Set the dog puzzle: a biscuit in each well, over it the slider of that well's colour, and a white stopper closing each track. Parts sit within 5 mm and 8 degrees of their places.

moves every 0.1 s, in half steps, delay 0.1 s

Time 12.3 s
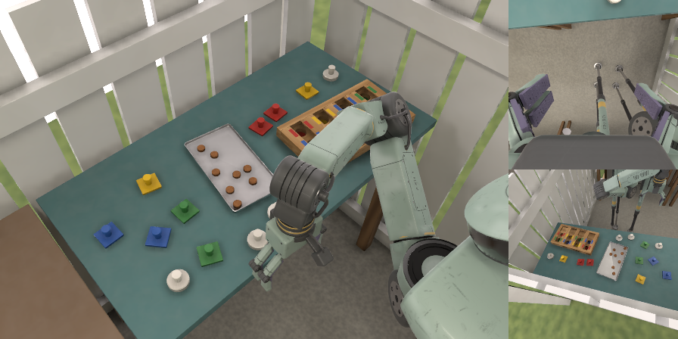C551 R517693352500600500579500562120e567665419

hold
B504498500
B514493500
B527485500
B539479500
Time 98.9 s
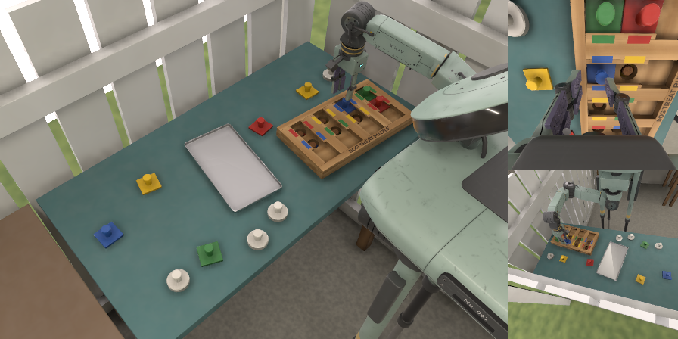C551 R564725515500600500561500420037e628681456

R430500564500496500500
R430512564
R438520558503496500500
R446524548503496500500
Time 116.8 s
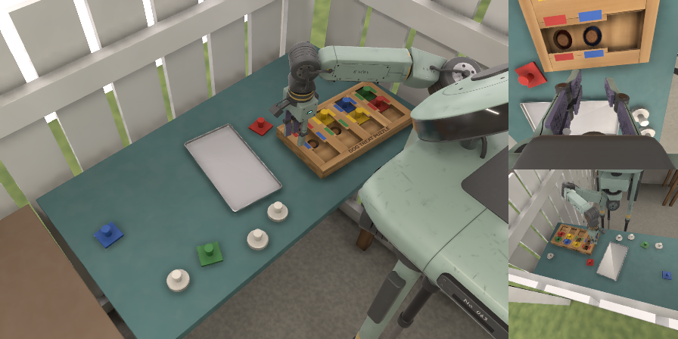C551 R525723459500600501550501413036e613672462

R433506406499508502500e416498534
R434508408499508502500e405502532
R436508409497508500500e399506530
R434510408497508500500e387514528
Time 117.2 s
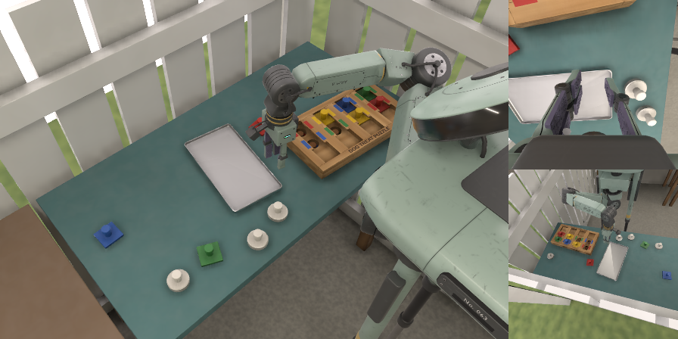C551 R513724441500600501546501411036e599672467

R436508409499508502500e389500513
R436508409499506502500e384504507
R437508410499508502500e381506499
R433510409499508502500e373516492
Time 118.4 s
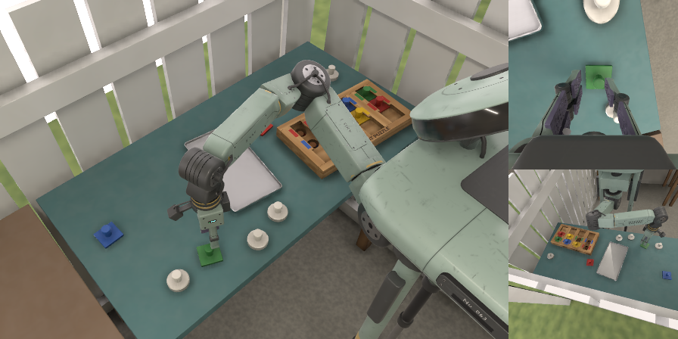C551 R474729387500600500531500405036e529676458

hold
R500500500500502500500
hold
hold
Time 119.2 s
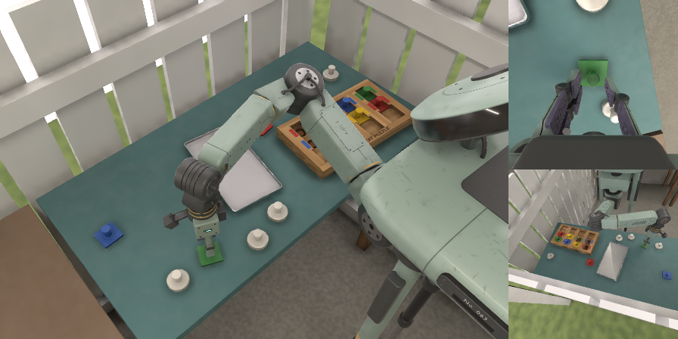C551 R473733384500600501530500405036e526677457

R500516500
R500508500
hold
hold
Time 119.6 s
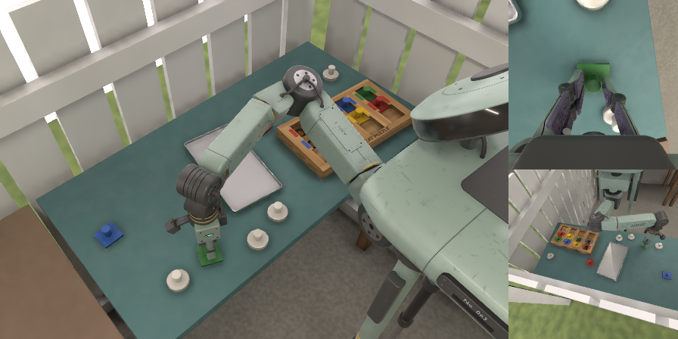C551 R473737384500600501530500405025e526679457

hold
R500498500
R508484506500498500494
R517466517
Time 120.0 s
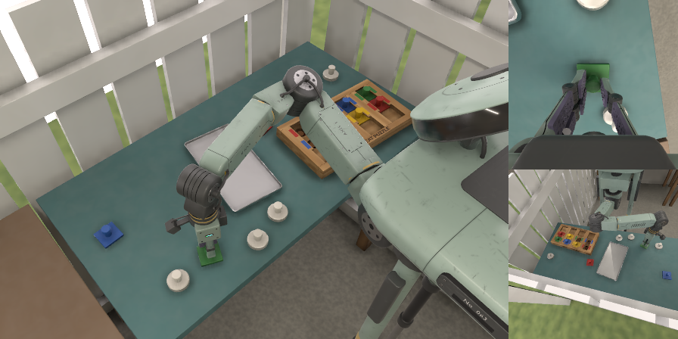C551 R473737384500600501530500405022e526679457

R537454534500496500500
R554446551500494500500
R566446564500494500500
R574450571501494498500
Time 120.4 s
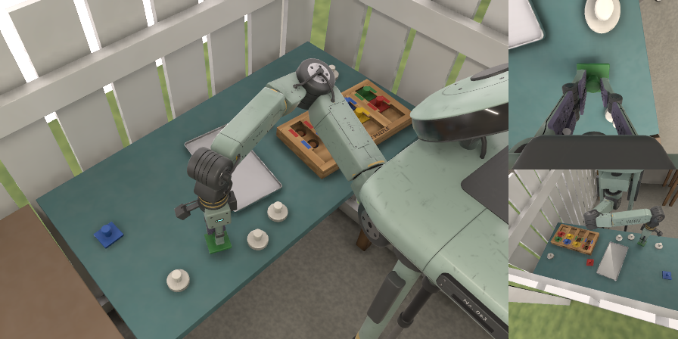C551 R481727393499600500533500406021e540675464

R578458572500492497500e594512540
R575468572500492497500e594524538
R575478572501492498500e599524532
R575486572501492498500e618502519
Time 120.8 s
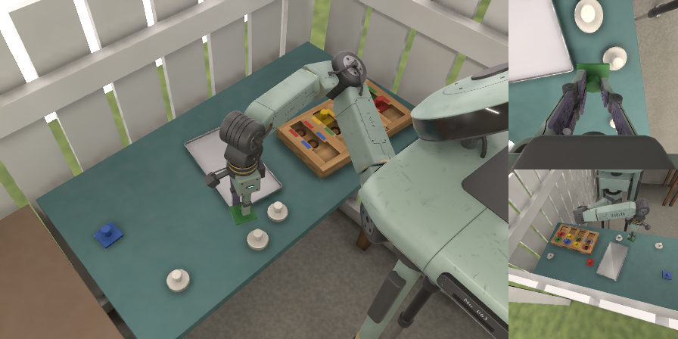C551 R495719405499600500538500407021e555678470

R577490573501492498500e626498509
R575496572500492497500e629496499
R577500573500492497500e637496487
R575504572501494498500e633498476
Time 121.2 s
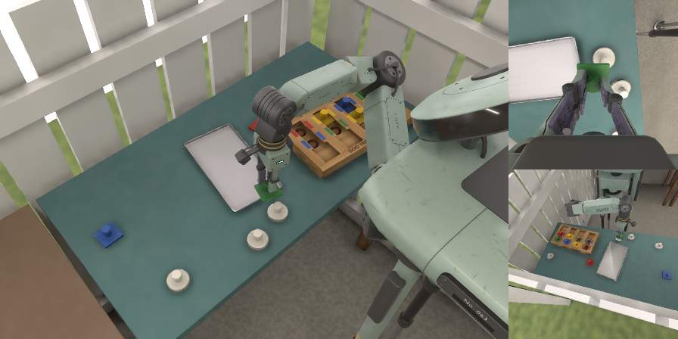C551 R511717420499600500543500410021e581679473

R575506572501494498500e631500466
R575508572501492498500e626498457
R574510571501492498500e618502451
R575512572501492498500e610502441
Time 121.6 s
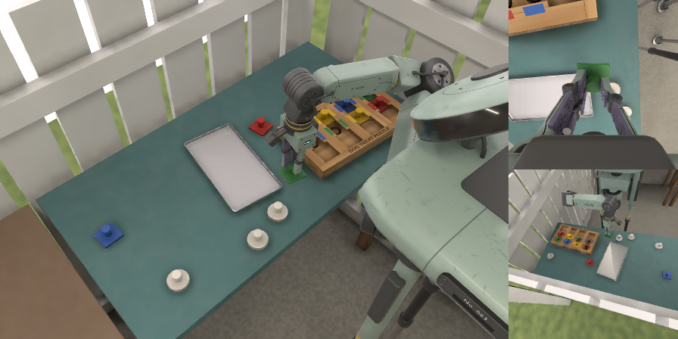C551 R529718437499600500548500412021e615679464

R575512572501494498500e602500435
R574510571501494498500e590498434
R574512571501492498500e579494431
R575514572500492500500e567504436
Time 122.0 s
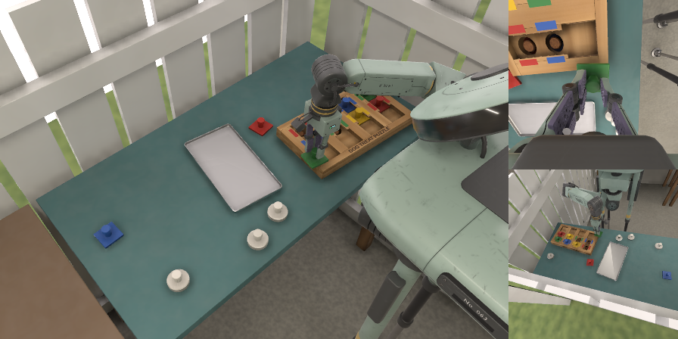C551 R545721452500600500552500415021e635680450

R574512571500492500500e559500437
R572512569501492498500e545506449
R566512561501494498500e534520466
R555512552501494498500e526514472
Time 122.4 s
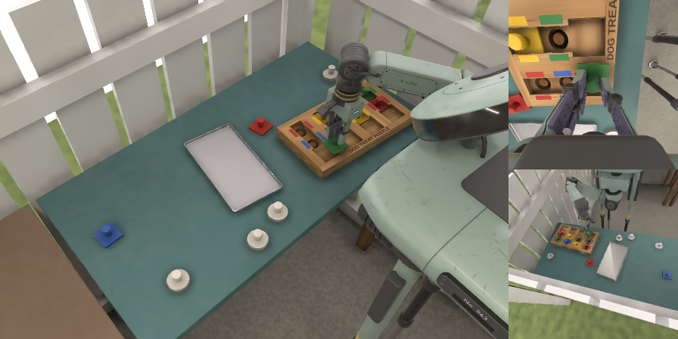C551 R560724467499600500557500418021e645682439

R539510538501494498500e516494475
R526508525e508482478
R511504512e505488488
hold
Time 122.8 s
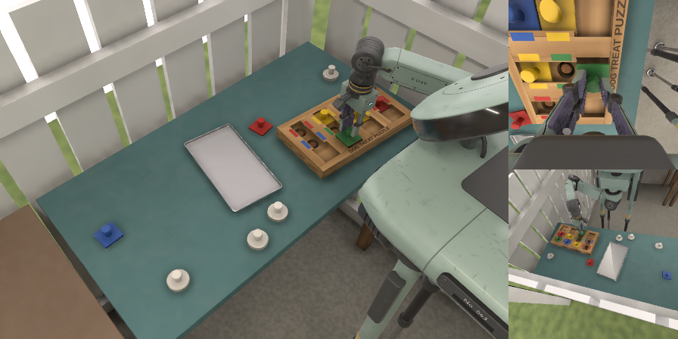C551 R568726474500600500560500420021e648681435

hold
hold
R500504500500502500500
R502508501
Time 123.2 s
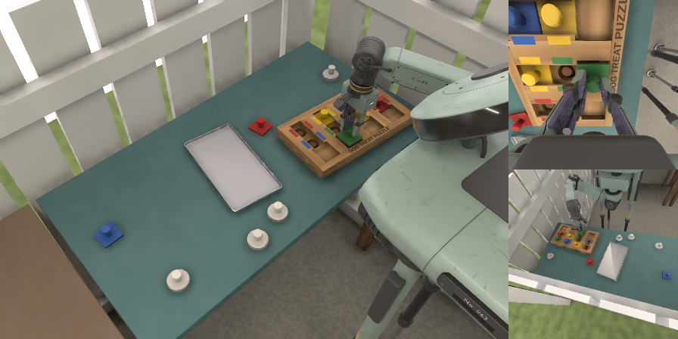C551 R568726474500600500560500420021e648681435

R502516501500502500500
R500522500
R500520500
R499514502
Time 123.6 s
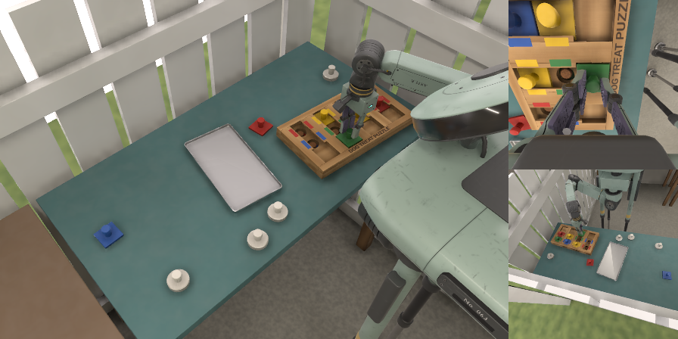C551 R568729474500600500559500419021e648682435

R492506509
R485502521
R473500538
R466500547
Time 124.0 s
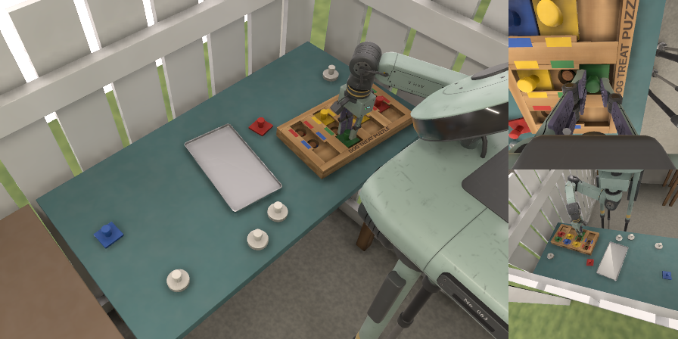C551 R566731477500600500558500419021e645682439

R468500541
R478500529
R490498515
hold
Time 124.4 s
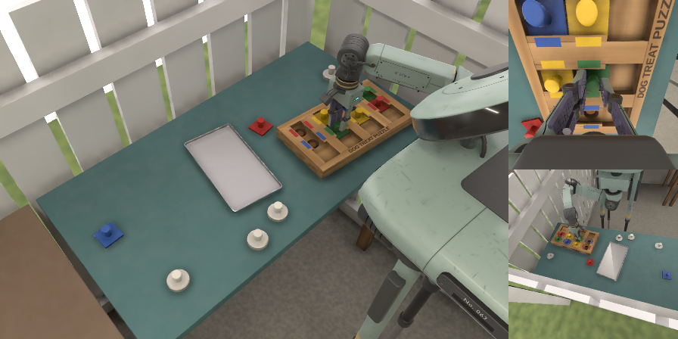C551 R560731485500600500558500419021e640682445

hold
hold
R500500500500500500510
R500500500500500500506
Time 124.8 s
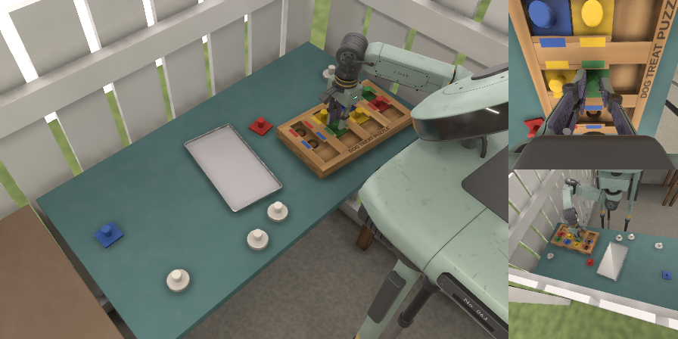C551 R560731485500600500558500419021e640682445

hold
hold
R498492499500500500509
R496478499500498500500
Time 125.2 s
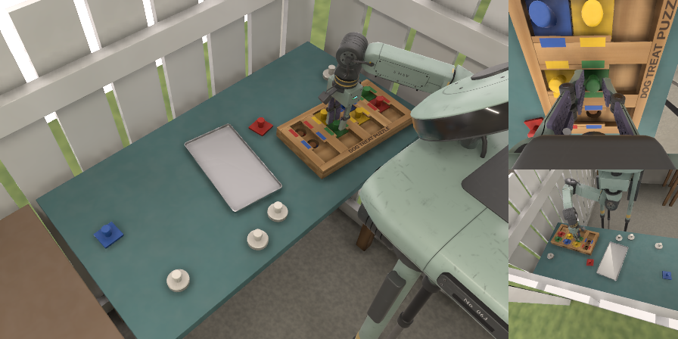C551 R560730485500600500558500419028e640682445

R479470503500494500500
R454470508500490500500
R426476510500488500500
R401484515500486500500
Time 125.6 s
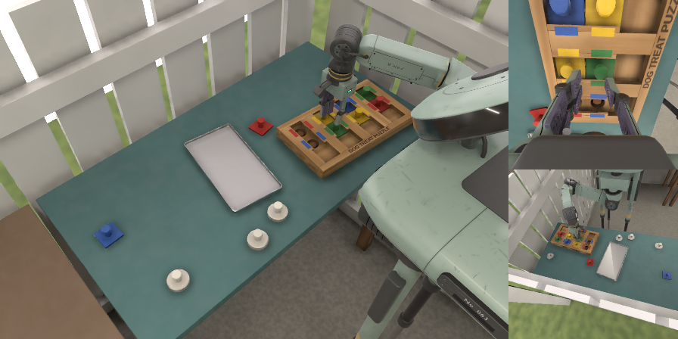C551 R551724486500600500563500423037e633678451

R388494518500486500500
R384504517500486500500
R386512516502486501500
R384516517502486501500
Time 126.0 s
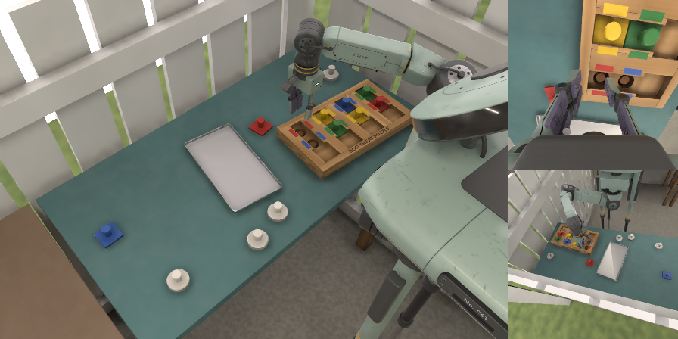C551 R528725490500600500571500430037e613676464

R389518516502486501500
R402518514502486501500
R426516513502488501500
R451514508502492501500
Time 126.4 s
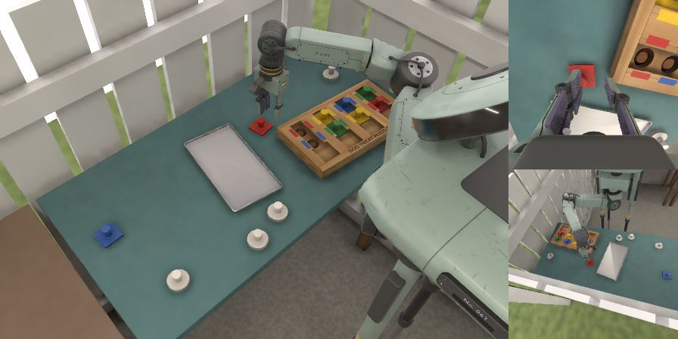C551 R507728493501600500577499437037e594678471

R475510505
R490504502
hold
hold
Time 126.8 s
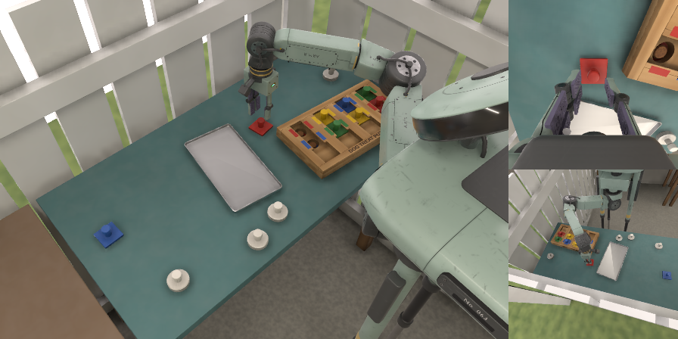C551 R504729494500600500578500438037e591678472

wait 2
R502518501
R502536501
R500540500
R500528500500498500480
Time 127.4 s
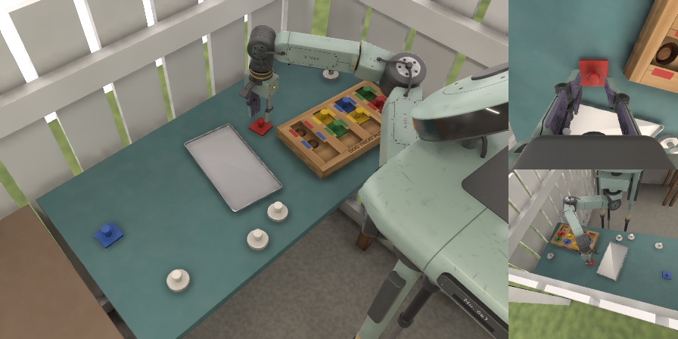C551 R504733494500600500578500438037e591680472

R500516500
R500508500
hold
hold
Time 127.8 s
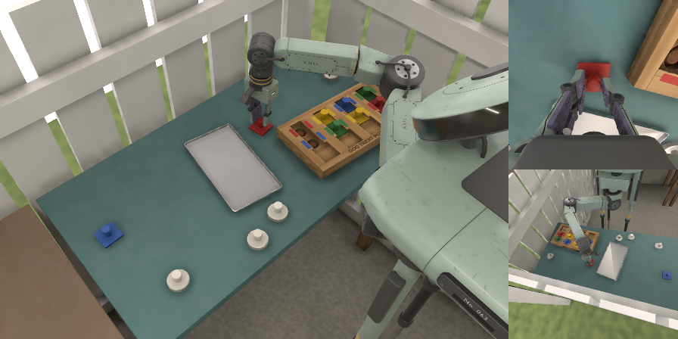C551 R504737494500600500579500439022e592682473

hold
R500498500500502500494
R500480500
R501460498499502502500
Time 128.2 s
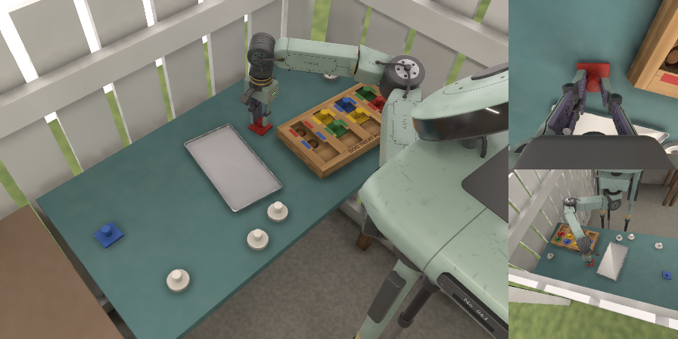C551 R504737494500600500579500438021e592682473

R508446494500506500500
R519446487500510500500
R540450471500510500500
R562462458500510500500
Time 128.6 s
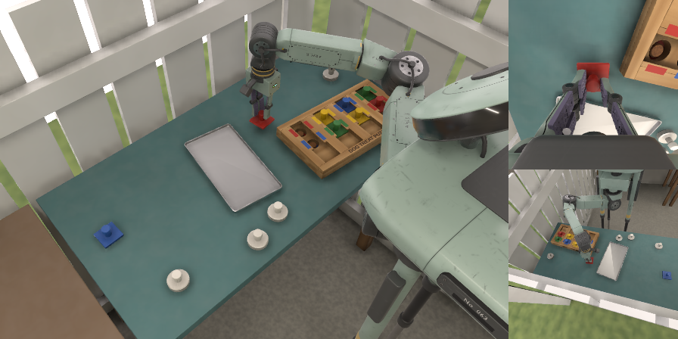C551 R507726492500600500575500434021e596676470

R576476447500512500500
R584488441498512499500
R590500437498512499500e591490454
R591506436498512499500
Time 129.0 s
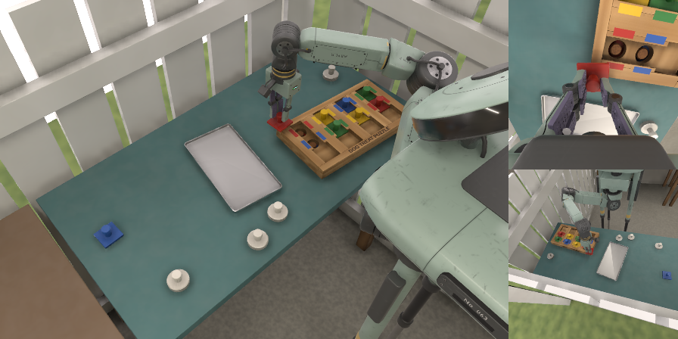C551 R520722482499600501571501429021e609673465

R590510437497512500500
R590512437497512500500
R578514445498512499500
R566516453497510497500
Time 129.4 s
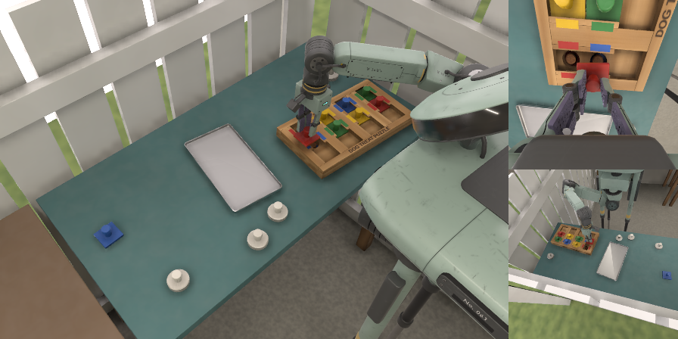C551 R539723469499600501564502423021e628674453

R548514465498508499500
R529510478
R513504490
R504502498
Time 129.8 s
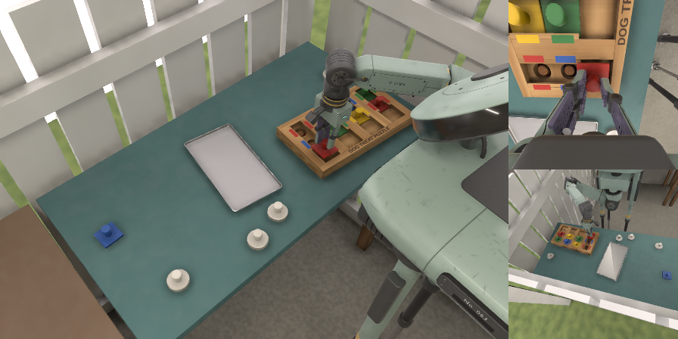C551 R550726461499600501560501420021e638677445

R500500500498500499500
hold
R500500500
R502504501
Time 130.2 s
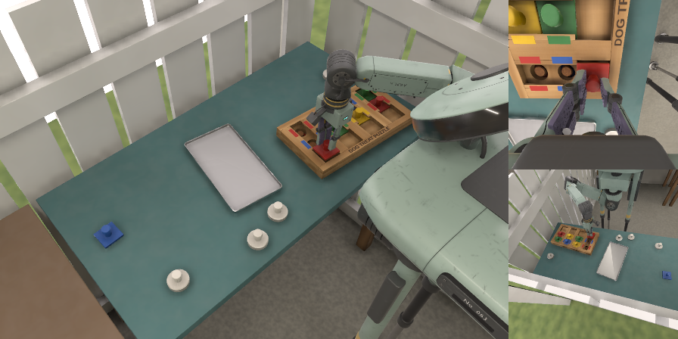C551 R550726461500600500560500420021e638677445

R504508501
R503516500
R500524500
R500522500
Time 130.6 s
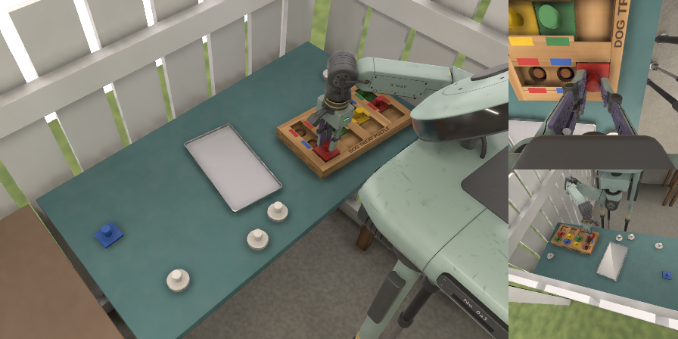C551 R551728461500600500560500420021e639678445

R500514503
R492504512
R481500526
R464500548500500500500
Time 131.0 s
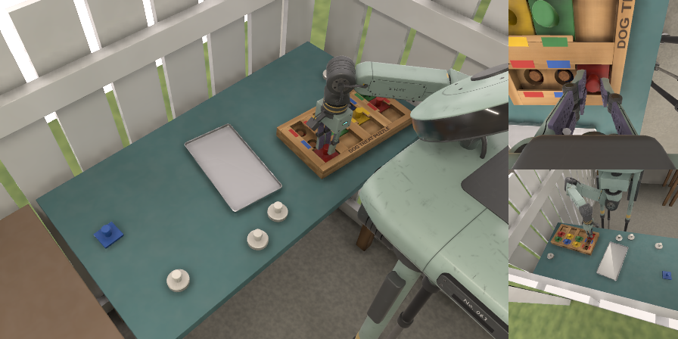C551 R549731462500600500560500420021e637679447

R450500568
R443500577
R443500577
R455500559
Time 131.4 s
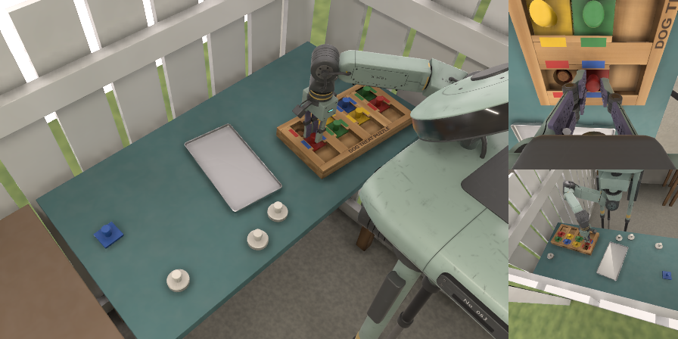C551 R541731474500600499560499420021e628678455

R472500536
R487500518
hold
hold
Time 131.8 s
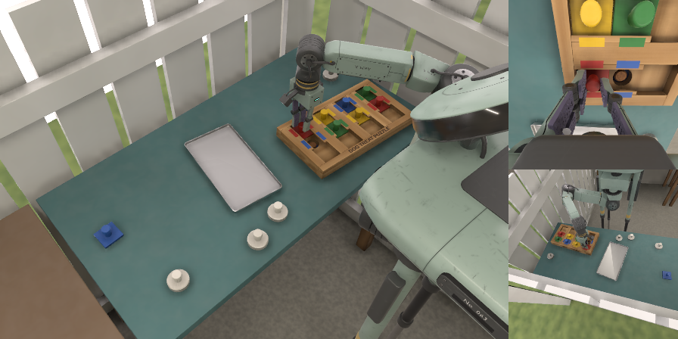C551 R534731483500600500560500420021e621678460

hold
R500500500500500500510
R500500500500500500507
hold
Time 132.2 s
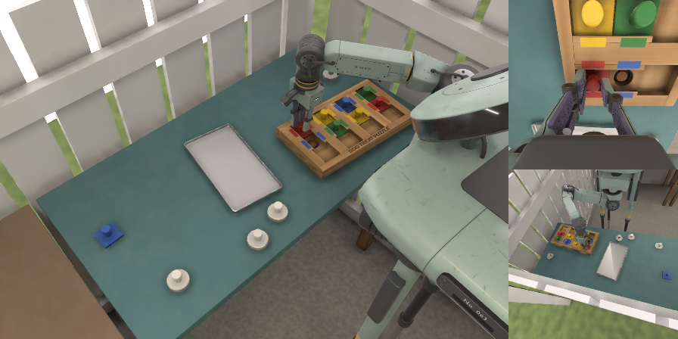C551 R534731483500600500560500420025e621678460

hold
R498492499500502500508
R497478497500504500500
R483468489500510500500
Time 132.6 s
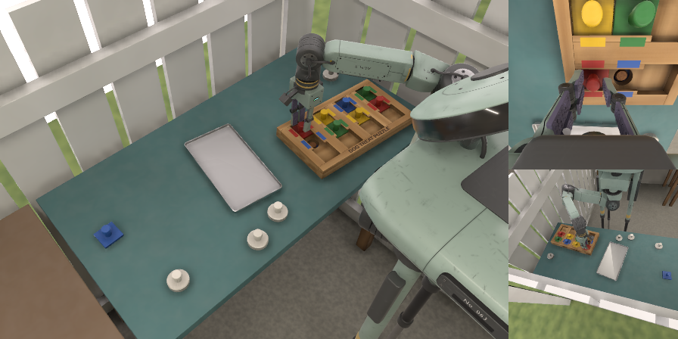C551 R534730483500600500559500419032e621678460

R461468475500520500500e469464503
R438474458500526500500e450476518
R419480444500528500500e432492531
R405486435500528500500e419492534
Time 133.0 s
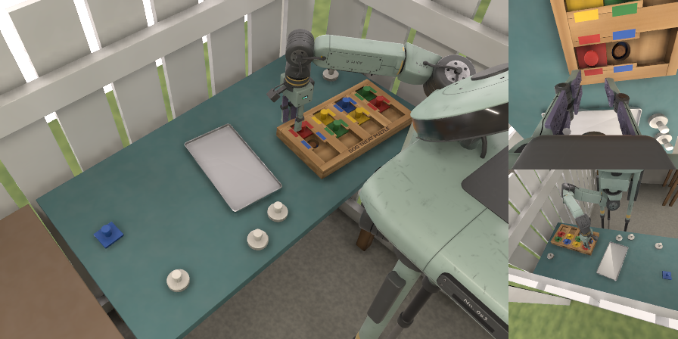C551 R525724477500600500547500412036e615673461

R401492434500530500500e408500535
R404496434499530502500e406496528
R405500435499530502500e403504525
R405500435502528501500e398508521
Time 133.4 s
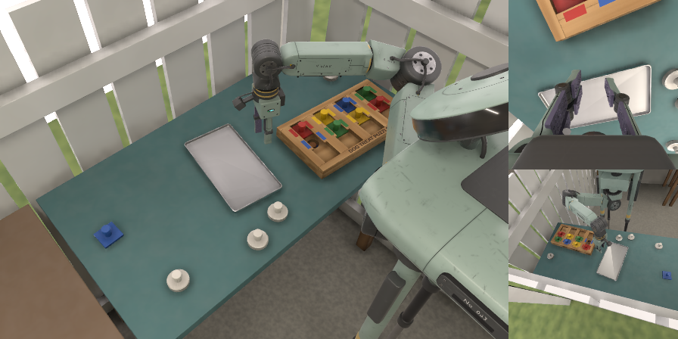C551 R502722461501600500524500403036e591672469

R405502435502528501500
R404504434499528502500e395502506
R405506435499530502500e394512502
R407508437500530503500e396508493
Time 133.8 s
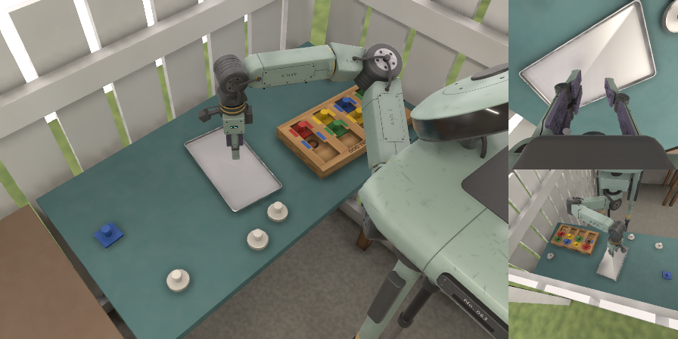C551 R484723449501600500507500400036e574672471

R405508435500528503500
R405506435500528503500
R405508435499530502500e395506469
R405508435499530502500e394524468
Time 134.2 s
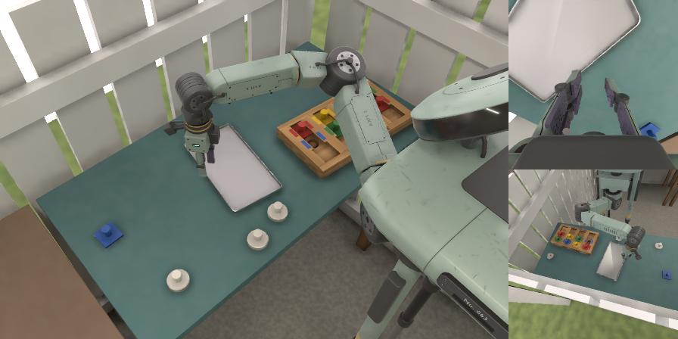C551 R462725434501600500483500402036e546673465

R404510434500528503500e396520459
R405510435502528501500e402508449
R405508438502528501500
R405508438500528503500
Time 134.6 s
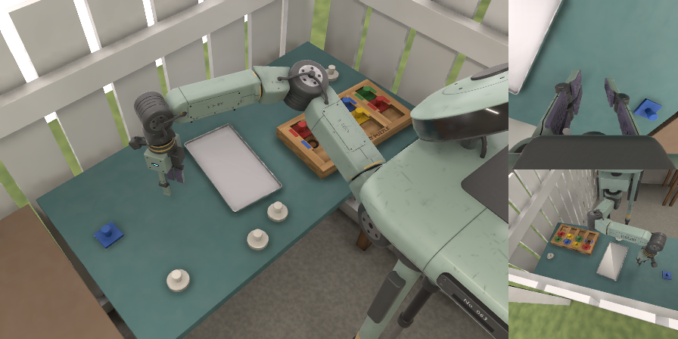C551 R445726422501600500465501406036e529675458

R402508436500530503500
R404508437500530503500
R404506437500528503500
R410506439500528503500
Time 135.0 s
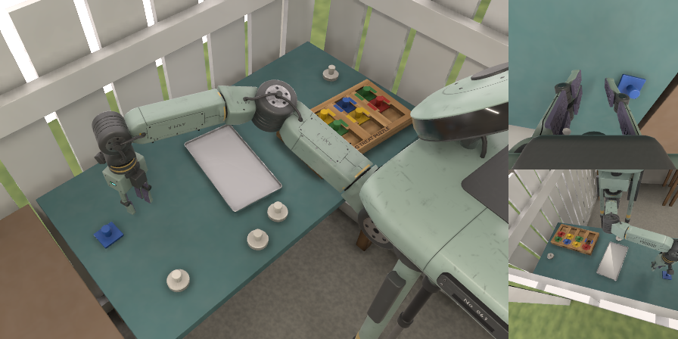C551 R422728407501600500444501417036e506678437

R421506448500528503500
R437504460500524503500
R458504475500516503500
R476502488
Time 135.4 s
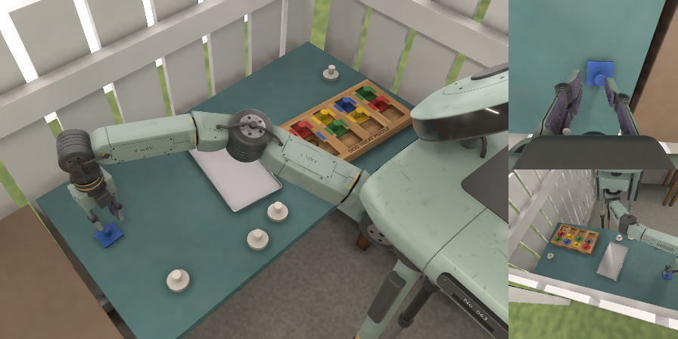C551 R409729398501600500431500428036e495681420

R490500499502502501500
R497500500
hold
hold
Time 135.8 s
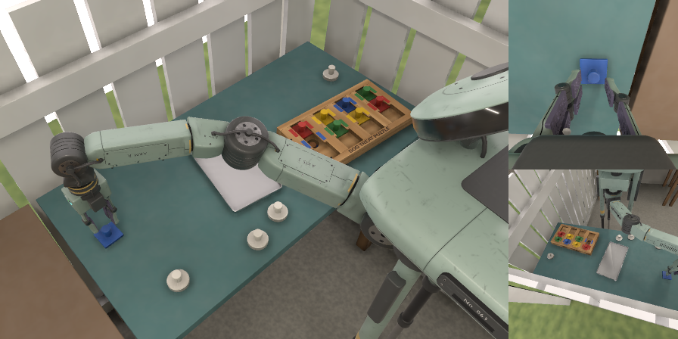C551 R407730397500600501430501428036e494682418

R500516500
R500534500499502502500
R499538502
R499530502500500500481
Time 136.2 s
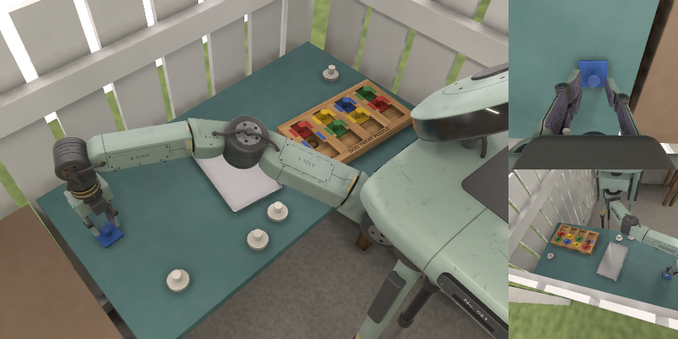C551 R407734397500600500430500429036e494683419

R500516500
R500508500
hold
hold
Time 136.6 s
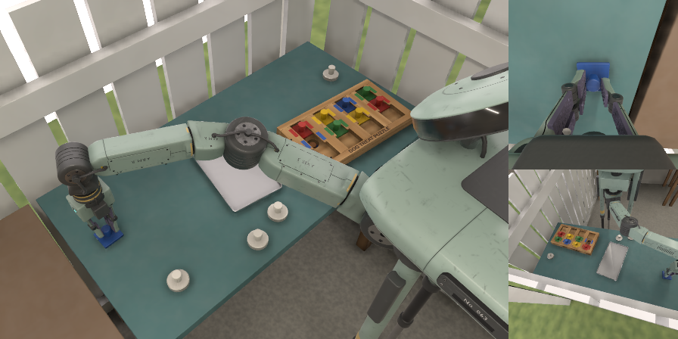C551 R407737397500600500430500429022e494685420

R500500500
R502498501
R512494505500498500494
R525488511500494500500
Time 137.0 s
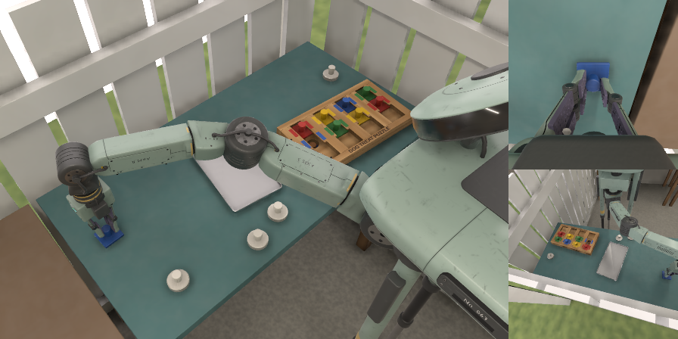C551 R408737397500600500430500428021e494685421

R549482523500486500500
R574478534498476499500
R593478542498472499500
R603480545498470499500
